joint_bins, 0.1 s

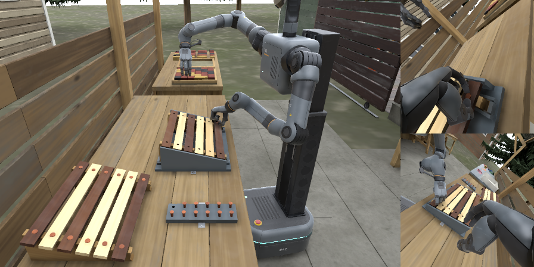R joints 104 98 -103 108 141 -63 -66, 499 -299 291, 1 1 -100, 16 99 1, 43, tips 17 17 124, 26 77 125, 6 76 125, -15 77 121. L joints 12 29 -70 121 -10 -58 32, 375 -79 49, 23 -5 -97, -62 76 -19, 4, tips 16 -30 106, 25 -57 108, 6 -44 68, -13 -41 60. Torso joints 706. Base. Camera 692 1239 702, -15 -87 -47, -99 17 -1

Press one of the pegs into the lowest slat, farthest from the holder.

128 129 128 129 128 128 128 113 128 128 128 128 128 128 128 128 128 128 128 128 128 129 128 132 128 125 127 33 128 128 128 128 125 128 128 128 130 128 128 130 128 128 128 128
